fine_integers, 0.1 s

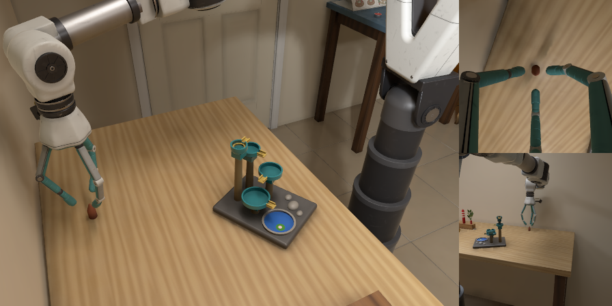R 709 -40 58, 0 0 -100, -100 -9 0, 41, tips 0 -27 200, 24 13 200, -23 13 199. Base. Camera 598 574 588, -24 -76 -61, -95 30 0
70877,-3952,5838,23199,-21140,-7,4053,0,-2661,19977,2356,1312,19986,-2279,1337,19922,0,0,0

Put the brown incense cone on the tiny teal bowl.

70851,-3946,4497,23257,-21192,-89,3134,0,-2062,19977,1856,1012,19986,-1879,1137,20022,-1,-12,1
